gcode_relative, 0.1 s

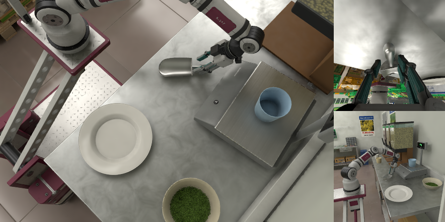R 519 -474 42, -37 46 -81, -78 -62 0, 44. Camera 33 -741 1115, 23 21 -95, 68 -73 0

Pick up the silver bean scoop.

G91 G1 X-0.7 Y0.7 Z-3.3
